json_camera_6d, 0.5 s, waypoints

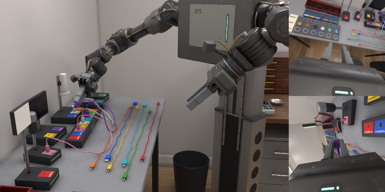R -276 26 1331, -29 74 -61, 1 64 77, 20. L 125 17 847, -69 64 33, 17 -31 94, 30. Base. Camera 625, -2 -95 -31
{"right": {"position": [-0.276, 0.026, 1.331], "rotation": [-0.956, -0.216, 0.196, 0.014, 0.639, 0.769], "gripper": 0.020}, "left": {"position": [0.125, 0.017, 0.847], "rotation": [-0.705, -0.702, -0.103, 0.168, -0.307, 0.937], "gripper": 0.030}, "base": [0.000, 0.000, 0.000]}

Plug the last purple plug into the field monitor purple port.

{"right": {"position": [-0.333, -0.003, 1.384], "rotation": [-0.680, 0.248, 0.689, 0.690, 0.533, 0.489], "gripper": 0.000}, "left": {"position": [0.125, 0.016, 0.847], "rotation": [-0.706, -0.699, -0.113, 0.159, -0.312, 0.937], "gripper": 0.030}, "base": [0.000, 0.000, 0.000]}
